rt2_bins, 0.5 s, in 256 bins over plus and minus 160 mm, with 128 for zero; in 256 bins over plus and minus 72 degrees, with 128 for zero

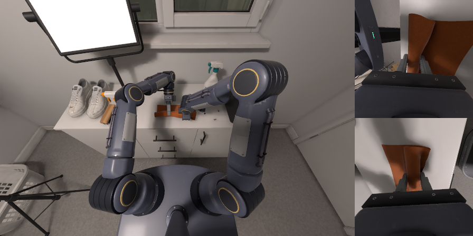R 501 -51 27, 39 0 -92, -92 0 -39, 33. L 507 53 34, -64 -1 -77, 77 0 -64, 31. Base. Head 0 56. Camera 45 0 662, 56 0 -83, 0 -100 0

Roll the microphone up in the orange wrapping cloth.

0 128 128 128 128 129 128 194 128 128 128 128 127 128 148 128 128 128 128 128
